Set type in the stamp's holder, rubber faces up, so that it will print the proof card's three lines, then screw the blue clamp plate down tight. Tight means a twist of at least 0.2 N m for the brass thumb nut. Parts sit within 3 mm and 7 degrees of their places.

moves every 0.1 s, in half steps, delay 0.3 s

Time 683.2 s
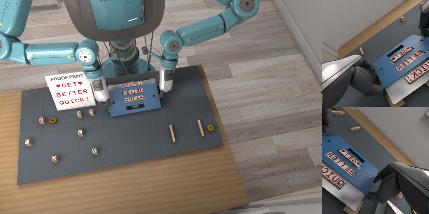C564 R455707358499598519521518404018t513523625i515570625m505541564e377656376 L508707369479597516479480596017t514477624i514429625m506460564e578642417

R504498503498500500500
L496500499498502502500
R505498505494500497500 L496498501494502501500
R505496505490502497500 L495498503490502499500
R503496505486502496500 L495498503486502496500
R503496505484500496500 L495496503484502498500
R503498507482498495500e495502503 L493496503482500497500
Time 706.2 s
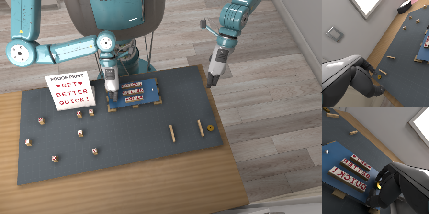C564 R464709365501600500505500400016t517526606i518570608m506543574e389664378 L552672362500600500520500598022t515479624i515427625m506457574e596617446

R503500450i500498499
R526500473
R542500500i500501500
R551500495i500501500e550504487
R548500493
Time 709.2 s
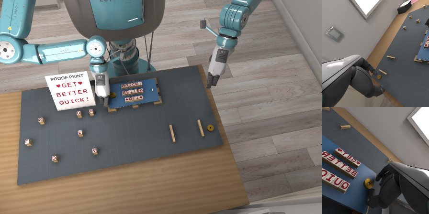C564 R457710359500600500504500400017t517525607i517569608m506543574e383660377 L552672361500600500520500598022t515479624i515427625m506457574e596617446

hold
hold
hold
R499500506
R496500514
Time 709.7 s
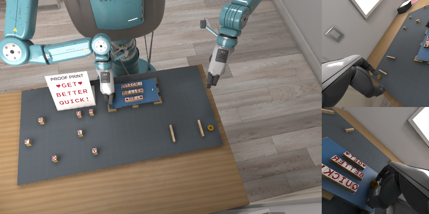C564 R460710362500600500504500400017t517525606i517569608m506543574e386662377 L552672361500600500520500598022t515479624i515427625m506457574e596617446

R478502523
R463502521i500499500
R469502488
R493500450i500497499e488480488
R520500462i500499499e518490484
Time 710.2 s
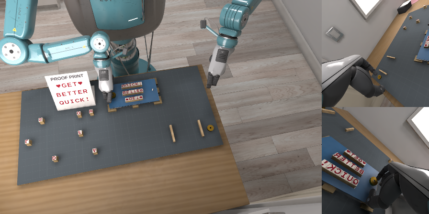C564 R457710365500600500504500400018t517525606i517572608m506543574e385662378 L552672361500600500520500598022t515479624i515427625m506457574e596617446

R539500494e540506490
R551500499e550510491
R552498489i500501500
R533498511
R508498544t501502499
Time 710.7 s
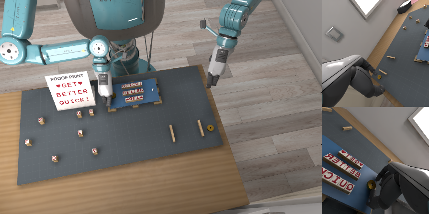C564 R460710360500600500505500400017t515524606i517568607m506543574e384661377 L552672362500600500520500598022t515479624i515427625m506457574e596617446

R478500537
R461500506
R447504500i500499500e449486505
R444504512e450488507
R466502487i500496500e465486501
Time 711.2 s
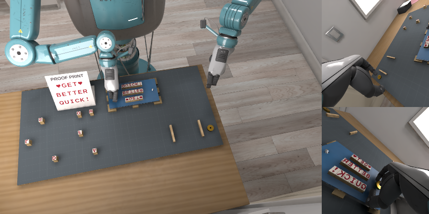C564 R463709365501600500505500400018t517525606i518571608m506543574e390664378 L552672362500600500520500598022t515479624i515427625m506457574e596617446

R495500451i500497500e489484490
R522500461i500499500e518492486
R539500496i500501500
R549498499i500501500
R552498489
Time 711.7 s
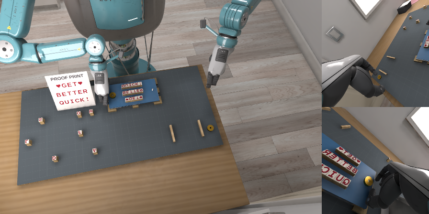C564 R455710359500600500504500400016t517525606i517568608m506543574e381660378 L552672361500600500520500598022t515479624i515427625m506457574e596617446

R533498511
R508500544
R478502537
R461500506e461490502
R447502500
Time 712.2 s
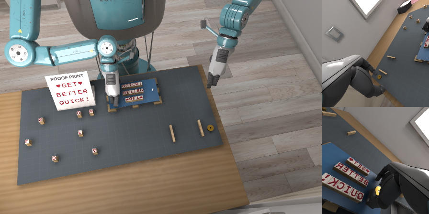C564 R465710362500600500504500400017t517525607i517569608m506543574e391662376 L552672361500600500520500598022t515479624i515427625m506457574e596617446

R446502512i499497499
R466502487i500496499
R493500450i500497499
R522500461i500499500
R539500496e540506488
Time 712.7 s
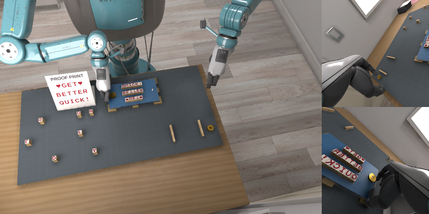C564 R455710365500600500504500400017t517525606i517570608m506543574e382662378 L551672361500600500520500598022t515479624i515427625m506457574e596617446

R548500501i500501500e550506487
R552500489
R535500511
R508500544
R478500537
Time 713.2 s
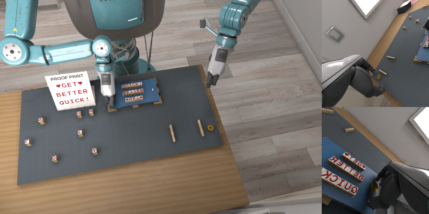C564 R462710360500600501505501400018t515523607i517569608m506543574e387661376 L551672362500600500520500598022t515479624i515427625m506457574e596617446

R461498506
R447502500e449486505
R446502512i499496499e450488509
R466502487e465484501
R493502450e487482490
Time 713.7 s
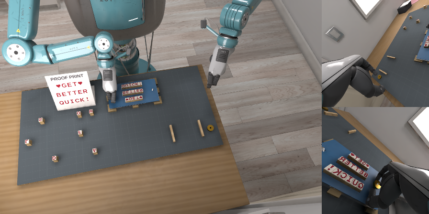C564 R461710364500600500505500400018t517525606i517572608m506543574e388663377 L552672361500600500520500598022t515479624i515427625m506457574e596617446

R522500461
R537498497
R528498518i500501500
R514500514t502501500
R501502506
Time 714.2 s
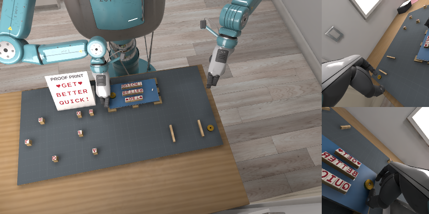C564 R457710359500600500504500400017t516524606i517569608m506543574e382660377 L552672361500600500520500598022t515479624i515427625m506457574e596617446

hold
R500500502
hold
hold
R499500506
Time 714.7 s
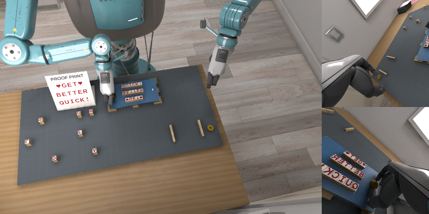C564 R460710362500600500504500400017t517525606i517569608m506543574e386662377 L552672361500600500520500598022t515479624i515427625m506457574e596617446

R496500514
R478500523
R463500521i500499500
R469502488
R493500450i500498500e490478488
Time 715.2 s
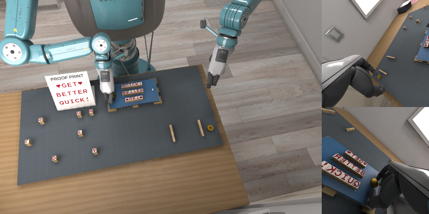C564 R459710364500600500504500400017t517525606i517571608m506543574e386662377 L552672361500600500520500598022t515479624i515427625m506457574e596617446

R522500463e519488482
R541500496
R549500499
R550498489
R533498513
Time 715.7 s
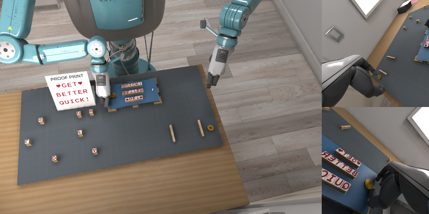C564 R457711359500600500504500400017t516525606i517569608m506543574e382659377 L552672361500600500520500598022t515479624i515427625m506457574e596617446

R508500544t502503499
R478500537
R461498506t500501500e461490502
R447502500t499500500e451484503
R446504512
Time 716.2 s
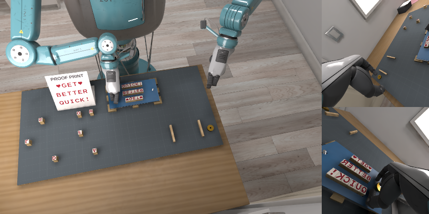C564 R465710365500600500505500400017t517525607i517569608m506543574e391663377 L552672361500600500520500598022t515479624i515427625m506457574e596617446

R466502487i500496498
R493500450
R520500462
R537500497i500500501
R528500516
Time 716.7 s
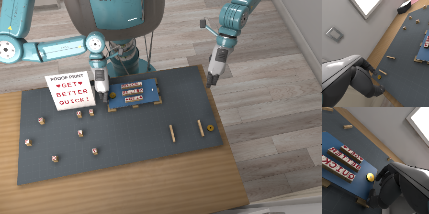C564 R455710363500600500504500400016t517525607i517569607m506543574e381661378 L551672362500600500520500598022t515479624i515427625m506457574e596617446

R514500514500498500500t503500500
R503502507500482500500e487488494
R500502502500462500500t501500500
R498500500500454500500
R500500500500456500500
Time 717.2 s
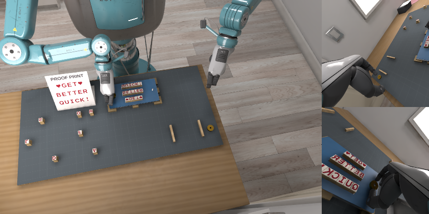C564 R460710362500600500506500400017t517525607i517569608m506543574e386661377 L552672362500600500520500598022t515479624i515427625m506457574e596617446

R500500500500472500500i500501500
hold
hold
hold
Rt500505500i500495500
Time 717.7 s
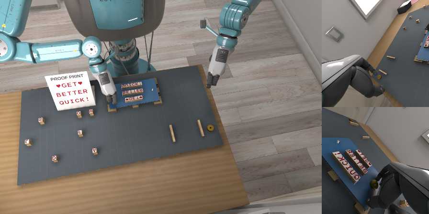C564 R460711362500600500538500407017t517524607i517569608m506543574e378656376 L552672361500600500520500598022t515479624i515427625m506457574e596617446

hold
Ri500495500
Rt500501500i500500499
Rt500502498i501495497m500500499
Rt501507496i502491495m500500497
Rt501511495i502487494
Rt501510496m500500497
Rt501512496i502487495m500500497
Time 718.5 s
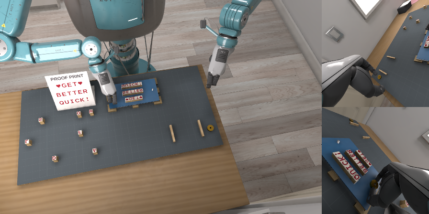C564 R460711362500600500538500407011t517529606i517565607m506543574e378656376 L552672361500600500520500598022t515479624i515427625m506457574e596617446

Rm500500497
Rm500500497
Rt501512495m500500497
hold
Rt502514493i503485492m500500497
R500506500500508500500t502516492i503483491m500500497
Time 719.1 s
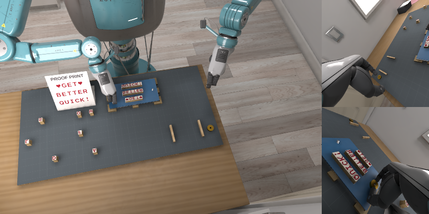C564 R460710362500600500538500407010t517529607i517564608m506544568e378655376 L552672361500600500520500598022t515479624i515427625m506457574e596617446

R502510500500516500500
R502510502500520500500m500501498e518512501
R502510502500522500500
R502510500500522500500
R502510500500522500500
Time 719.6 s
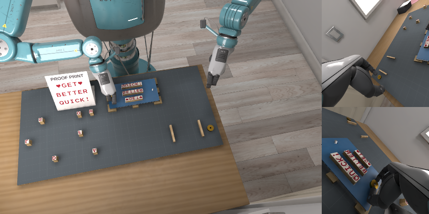C564 R460711362500600500533500405010t517529606i517564608m506544564e379657376 L552672362500600500520500598022t515479624i515427625m506457574e596617446

R502510500502522502500
R502510500502522502500
R502510500500522500500
R502510500500522500500
R502510500500522502500
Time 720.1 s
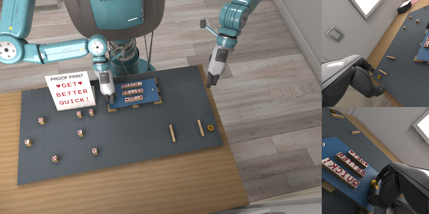C564 R460711362501600500514500401011t516529606i517564608m506545563e383660376 L552672362500600500520500598022t515479624i515427625m506457574e596617446

R502510500500522502500
R502510500500522502500
R500510500502520500500e520508503
R500510500502512500500
hold
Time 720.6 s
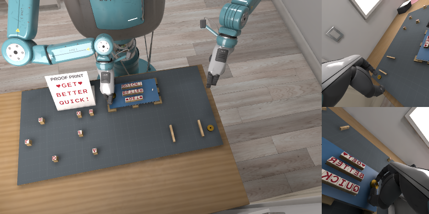C564 R460711362501600500494500400011t516529606i518564608m506545563e388663378 L552672362500600500520500598022t515479624i515427625m506457574e596617446

R502510500500502502500
hold
hold
R500506500t502509496i502491496
R498502500t501500500i500499500
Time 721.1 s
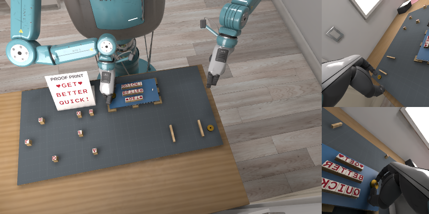C564 R460711362501600500485500401011t516529606i518564608m506545563e391664378 L552672362500600500520500598022t515479624i515427625m506457574e596617446

Rt500499500i500501500
R500500500500496500500t499498500i499502500
R500500498500484500500t499497501i500502500
R500500498500468500500t499496501i499502500
R500500498500452500500t500498500i500502500
R500500498500444500500i500502500
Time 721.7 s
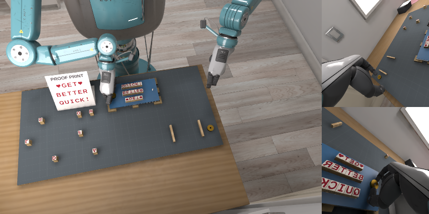C564 R460711362500600500486500401013t516528606i517566608m506545563e390664378 L552672362500600500520500598022t515479624i515427625m506457574e596617446

R500500498500448500500m500499503e455464489
R500500500500458500500m500499504
R498500500500476500500m500499506
Rt501500500m500500506
Rm500500505
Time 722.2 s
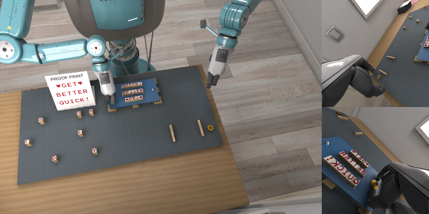C564 R460711362500600500526500403017t516525606i517569608m506544563e381658376 L552672361500600500520500598022t515479624i515427625m506457574e596617446

hold
hold
Rt501505500i501495500m500500503
hold
Ri500495500
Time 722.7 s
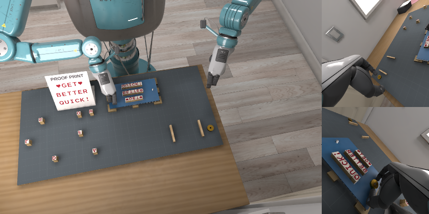C564 R460711362500600500536500407016t517525607i517569608m506543571e378656376 L552672361500600500520500598022t515479624i515427625m506457574e596617446

Rt500501500i499500500
R502500500500498500500t500502498i501496498m500500499
Rt501507496i502491495m500500497
R500500500t501511495i503487494
Ri502489495m500500497
Rt501512495i502487494m500500497
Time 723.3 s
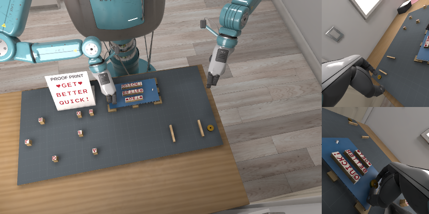C564 R460711362500600500536500407011t517529607i517565608m506543574e378656376 L552672361500600500520500598022t515479624i515427625m506457574e596617446

Rm500500497
Rm500500497
Rm500500497
hold
R500500500500502500500t502514494i502485493m500500497
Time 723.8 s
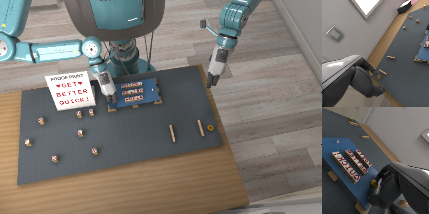C564 R460711362500600500537500407009t517529606i518564608m506543569e378655376 L552672361500600500520500598022t515479624i515427625m506457574e596617446

R500504500500510500500t502516492i502483491m500500497
R500510500500516500500
R500510500500520500500m500501498
R500510500500522500500
R500510500502522500500
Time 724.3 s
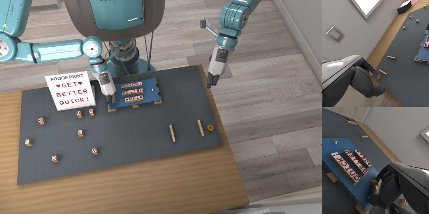C564 R460711362500600500532500405009t517530606i517564608m506544564e378656376 L552672362500600500520500598022t515479624i515427625m506457574e596617446

R500510500502522502500
R500510500500522502500
R500510500500522500500e522512501
R500510500500522500500
R500510500500522500500
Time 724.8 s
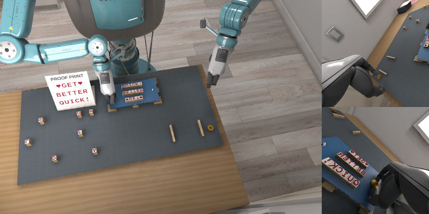C564 R460711362500600500514500401010t516530606i518564608m506545563e383660377 L552672362500600500520500598022t515479624i515427625m506457574e596617446

R500510500502522502500
R500510500502522502500
R500510500500522500500
R500508500500522500500
hold
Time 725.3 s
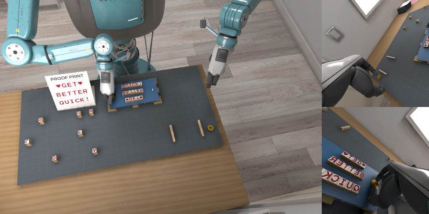C564 R460711362500600500495500400010t516530606i518564608m506545563e388663377 L552672362500600500520500598022t515479624i515427625m506457574e596617446

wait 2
R500506500t502509497i501491496
R498502500t499500500i500499500
R498500500t500499500i500501500
R498500500500498500500t500498500i500502500
R500500500500482500500t500497500i500502500
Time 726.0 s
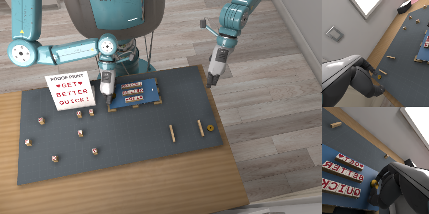C564 R460711362500600500484500401010t516530606i518564608m506545563e391665378 L552672362500600500520500598022t515479624i515427625m506457574e596617446

R500500498500466500500t500497500i500503500
R498500498500450500500t500497500e456466486
R498500498500440500500t500499500i500503500m500500501
R500500498502444500500m500499504
R500500500502456500500i499501500m500499506
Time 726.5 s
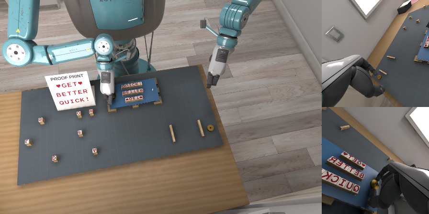C564 R460711362500600500501500400015t516526606i518567608m506545563e388663378 L552672361500600500520500598022t515479624i515427625m506457574e596617446

R500500500500474500500t501500500m500500506
Rm500500506
hold
Rm500500502
hold
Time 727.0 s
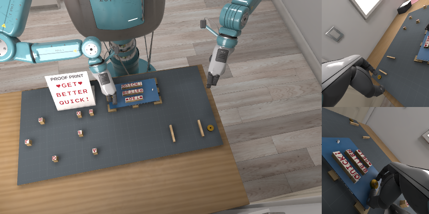C564 R460711362500600500538500408017t516525606i517569608m506544569e378656376 L552672361500600500520500598022t515479624i515427625m506457574e596617446

Rm500500501
Rm500500502
Rt501505500i501495500
hold
Ri501495500
Ri500500499
Rt500499499i500497498
Rt500504497i501492496m500500498
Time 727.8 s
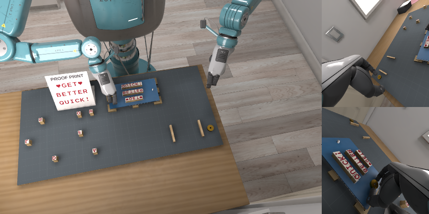C564 R460711362500600500538500408012t517528606i518566608m506544574e377656376 L552672361500600500520500598022t515479624i515427625m506457574e596617446

Rt501509496i502488495m500500497
Rt501510496i502488495m500500497
Rt501511496i502487495m500500497
Rt501512495m500500497
Rm500500497
Rm500500497
hold
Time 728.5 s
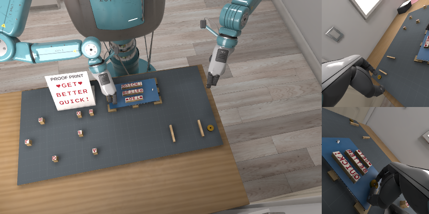C564 R460711362500600500538500408010t517529606i518564608m506544570e377656376 L552672361500600500520500598022t515479624i515427625m506457574e596617446

R500502502500502500500t501514494i503485492m500500497
R500506502500514500500t502516493i504483491m500500497
R500510502500526500500t502516492
R502512502500532500500i502482490m500501498e530520504
R504510503500534500500e532520503
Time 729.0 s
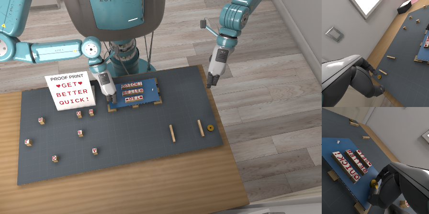C564 R460710362500600500537500407009t517530606i518565608m506544565e377656376 L552672361500600500520500598022t515479624i515427625m506457574e596617446

R504510503500534500500
R504508501500534500500
R504508501500534502500t506516493i491484490
R504510499500534502500
R502510498500534502500
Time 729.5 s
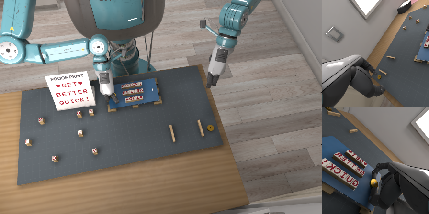C564 R460711362501600500508500400008t515530605i530562608m506545563e384660377 L552672362500600500520500598022t515479624i515427625m506457574e596617446

R498510498500532502500
R498510498500522502500t508515492
hold
hold
R496506497t506512495i497485491
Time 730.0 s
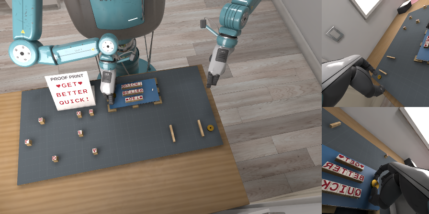C564 R461711362501600500481500402009t514531606i523565609m506545563e392666379 L552672362500600500520500598022t515479624i515427625m506457574e596617446

R496502497500500502500t502504499i498494498
R496500497t499500500i501500500
R494500499500498500500t499499500i503501500
R496500497500484500500t498498500i502502500e483486491
R498500498500466500500t499497500i501503500
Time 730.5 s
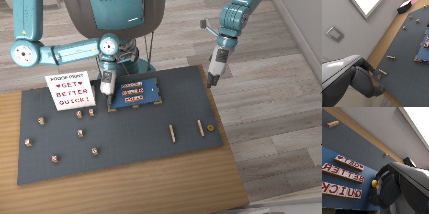C564 R460711362500600500480500402009t516530606i521565609m506545563e393666379 L552672361500600500520500598022t515479624i515427625m506457574e596617446

R500500498500450500500t500495501i500504500m500500502
R500500498502440500500t500496500
R500502498502442500500t501498500i498502500m500499503e449462489
R500500498500454500500i498501500m500499503
R500500500500474500500
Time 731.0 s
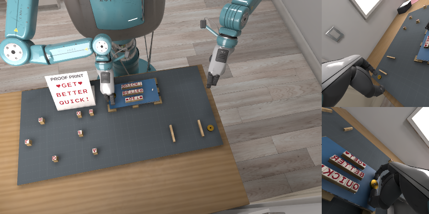C564 R460711362500600500508500400016t514526607i523569609m506545564e386662377 L552672361500600500520500598022t515479624i515427625m506457574e596617446

Ri499500500
Ri499500500
hold
hold
Rt502505500i497494499m500500507
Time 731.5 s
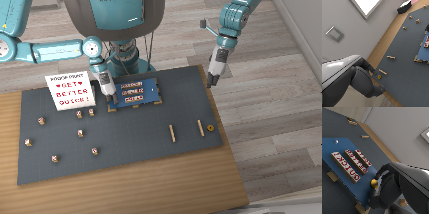C564 R460710362500600500535500406017t515525606i521570608m506544567e378656376 L552672361500600500520500598022t515479624i515427625m506457574e596617446

hold
Rt502504500
Rt501501500i499500500
Rt501501499i501496498m500500499
Rt501506497i502491496m500500497
Rt501510495i502487494
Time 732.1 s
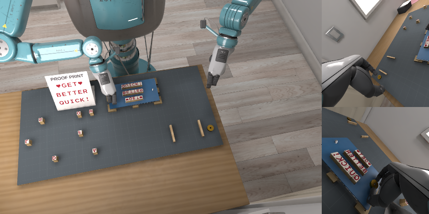C564 R460711362500600500535500406011t517529607i517566608m506543574e378656376 L552672361500600500520500598022t515479624i515427625m506457574e596617446

Rm500500497
Rt501510496i502488495m500500497
Rt501511496m500500497
Rt501510496m500500497
Rt501511495i502487494m500500497
Rt501512495m500500497
Rt501514493i503485492m500500497
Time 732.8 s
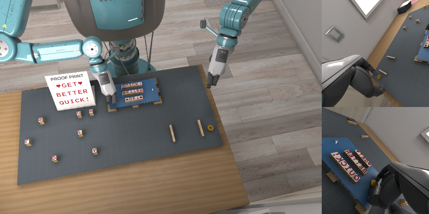C564 R460710362500600500535500406010t517529606i518564608m506544569e378656376 L552672361500600500520500598022t515479624i515427625m506457574e596617446

R500506502500508500500t502516492i504483491m500500497
R500510502500516500500m500501498
R502510502500520500500
R506510503500520500500m500501499
R506510503500520500500
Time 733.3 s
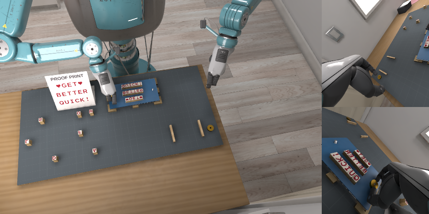C564 R460710362500600500532500405010t517529606i519565608m506544564e379657376 L552672361500600500520500598022t515479624i515427625m506457574e596617446

R504510503502520500500
R504508503502520500500t507515493i493483490e524512501
R504508501500522502500e524512499
R506508501500522502500
R506508501500520500500t509515493
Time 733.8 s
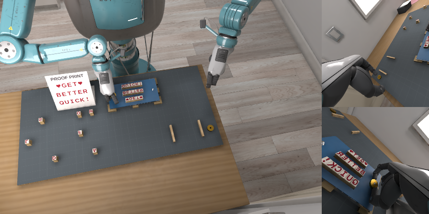C564 R460711362501600500514500401008t513531605i528563608m506545563e383660377 L551672362500600500520500598022t515479624i515427625m506457574e596617446

R506508501500520500500t510515493i491483489
R506508501500520500500
R502508498500522502500t512514492
R496508497500522502500i500482489
R494508499500516502500i502482491
